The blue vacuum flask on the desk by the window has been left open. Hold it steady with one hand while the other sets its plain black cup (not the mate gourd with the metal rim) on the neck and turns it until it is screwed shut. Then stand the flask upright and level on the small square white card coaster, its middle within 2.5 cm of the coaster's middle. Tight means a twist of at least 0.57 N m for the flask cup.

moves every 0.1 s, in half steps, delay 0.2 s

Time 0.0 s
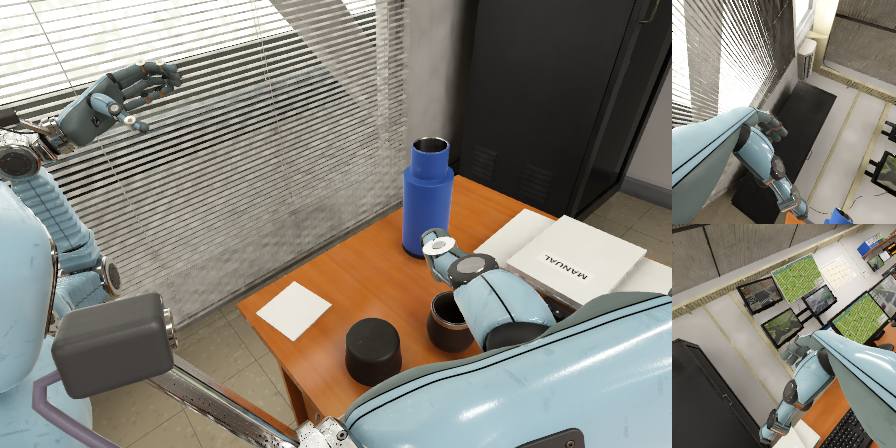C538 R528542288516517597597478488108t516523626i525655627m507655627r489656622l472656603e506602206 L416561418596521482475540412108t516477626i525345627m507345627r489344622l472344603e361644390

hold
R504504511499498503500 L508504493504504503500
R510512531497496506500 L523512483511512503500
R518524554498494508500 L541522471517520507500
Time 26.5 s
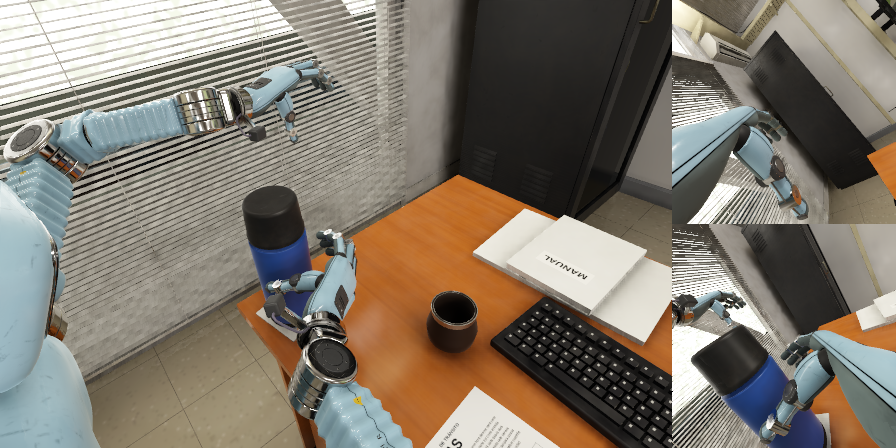C538 R477618367425530559561497579108t516523626i525656627m506656627r489656622l472656603e521616245 L481582441532586539445550433108t516477626i525344628m507345627r488344622l472345603e370576400

R540456469e489438451 L502500499
R529466477e490456465
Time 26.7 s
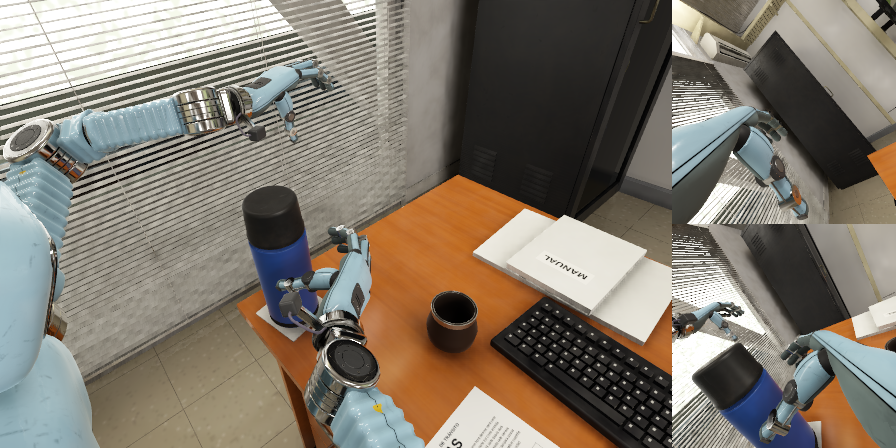C538 R483613362425530559561497579108t516523626i525656627m506656627r488656622l472656603e520608238 L481582441532586539445550433108t516477626i525344628m507345627r488344622l472345603e370575400

R516482487e493476483
Re498496496
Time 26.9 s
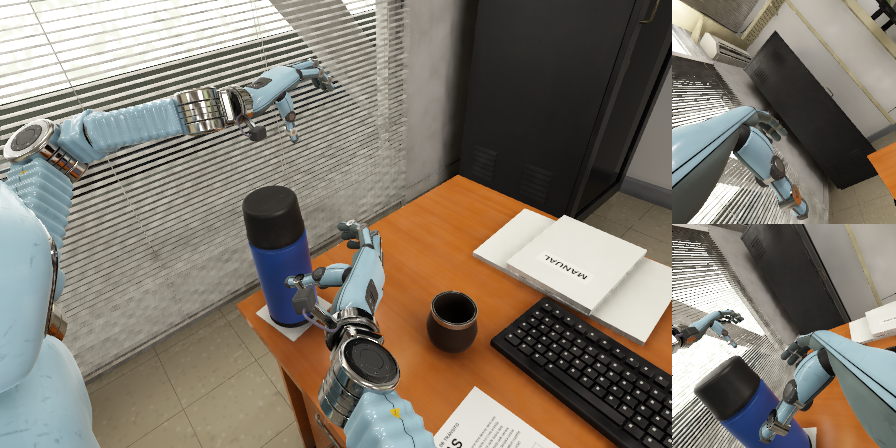C538 R486609360425530558561497580108t516523626i525656627m506656627r488656622l472656603e519600232 L481582441532586539445550433108t516477626i525344628m507345627r488344622l472345603e370575400

hold
hold
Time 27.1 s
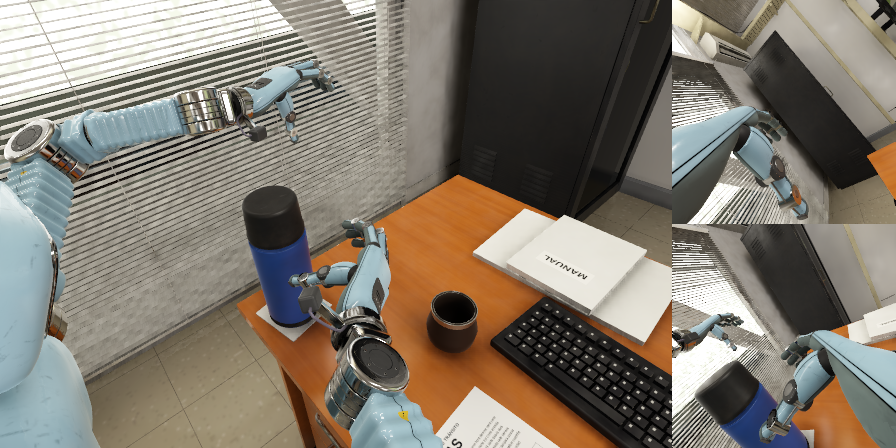C538 R488607358425530558561497579108t516523626i525656627m506656627r488656622l472656603e518597229 L481582441532586539445550433108t516477626i525344628m507345627r488344622l472345603e370576400

hold
hold
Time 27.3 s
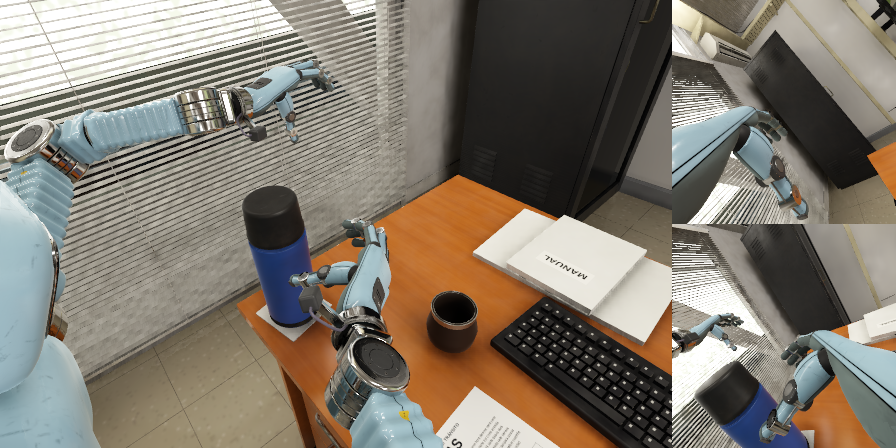C538 R488607358425530558561497580108t516523626i525656627m506656627r488656622l472656603e518598229 L481582441532586539445550433108t516477626i525344628m507345627r488344622l472345603e370576400

R500502500
hold
hold
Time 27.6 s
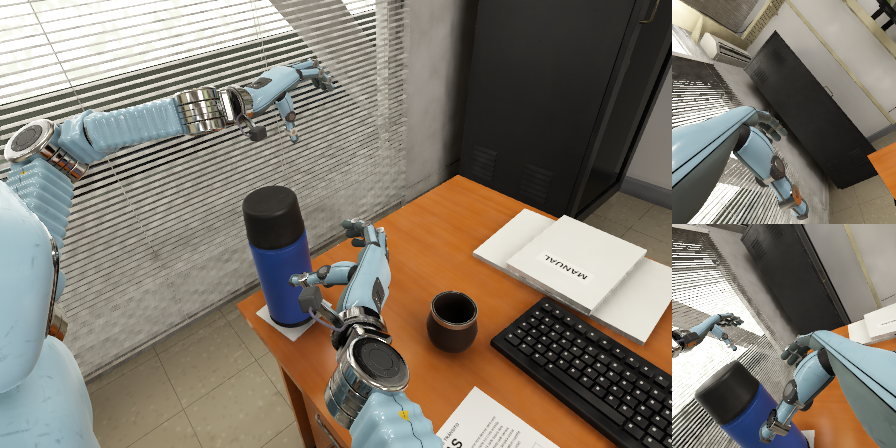C538 R488607358425530558561497580108t516523626i525656627m506656627r488656622l472656603e518598230 L481582441532586539445550433108t516477626i525344628m507345627r488344622l472345603e370576400

L497500499
hold
hold
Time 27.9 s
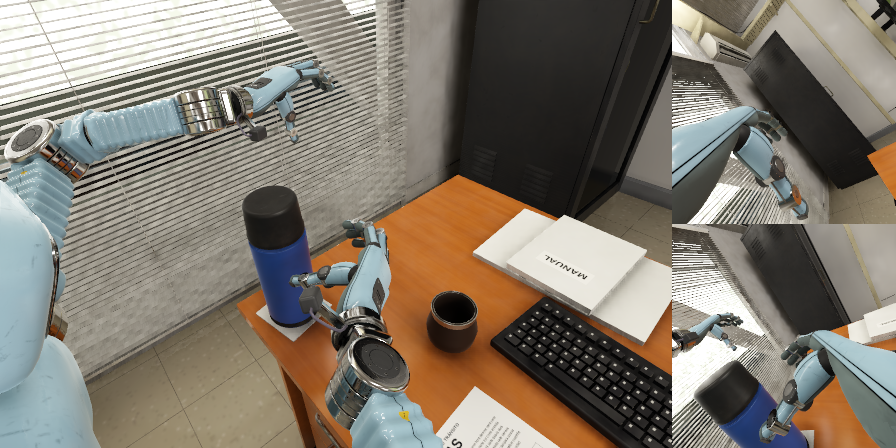C538 R488607359425530558561497580108t516523626i525656627m506656627r488656622l472656603e518598230 L481582441532586539445550433108t516477626i525344628m507345627r488344622l472345603e370576400

hold
hold
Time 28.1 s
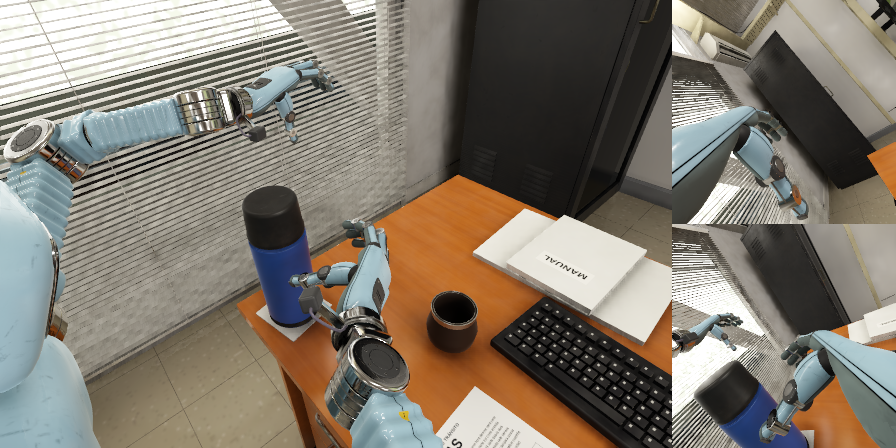C538 R488607359425530558561497580108t516523626i525656627m506656627r488656622l472656603e518598230 L481582441532586539445550433108t516477626i525344628m507345627r488344622l472345603e370576400

L500498500
hold
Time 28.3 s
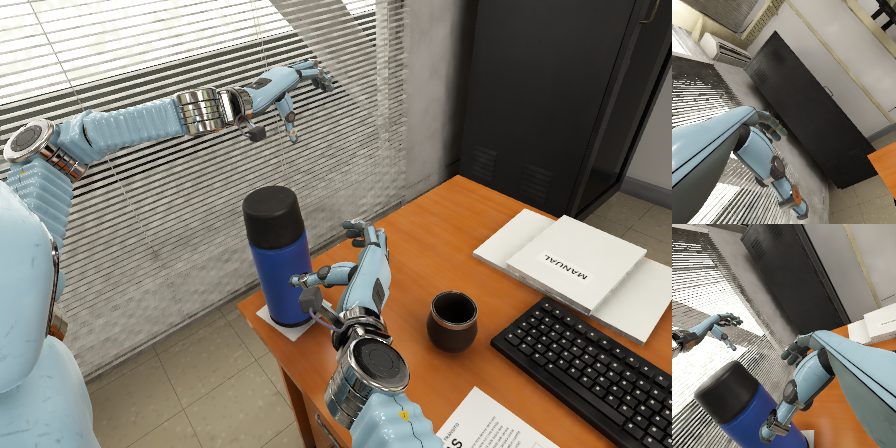C538 R488607359425530558561497579108t516523626i525656627m506656627r488656622l472656603e518598230 L481582441532586539445550433108t516477626i525344628m507345627r488344622l472345603e370576400

hold
hold
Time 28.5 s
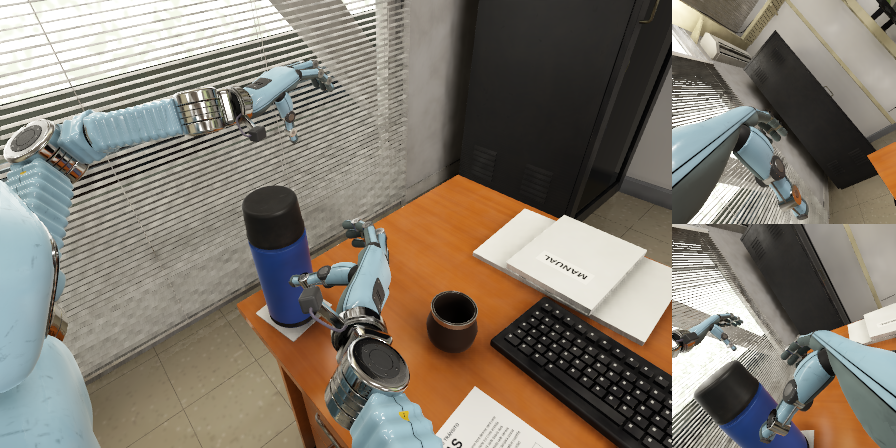C538 R488607359425530558561497579108t516523626i525656627m506656627r488656622l472656603e518598230 L481582441532586539445550433108t516477626i525344628m507345627r488344622l472345603e370576400

hold
hold
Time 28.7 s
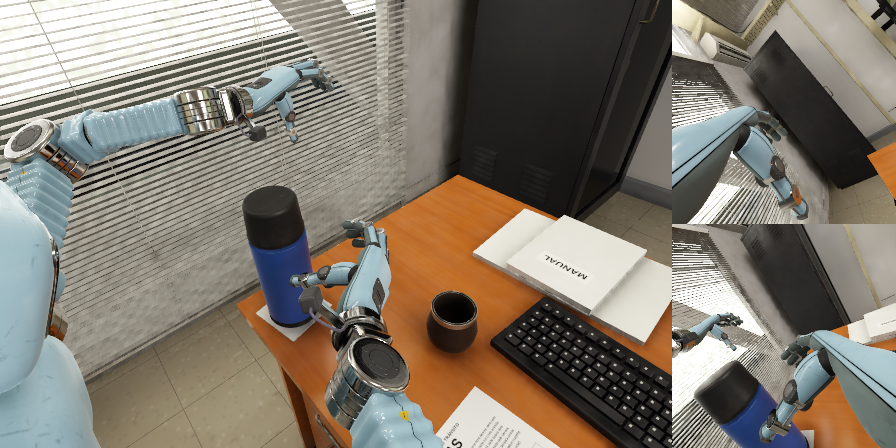C538 R488607359425530558561497579108t516523626i525656627m506656627r488656622l472656603e518598230 L481582441532586539445550433108t516477626i525344628m507345627r488344622l472345603e370576400

done
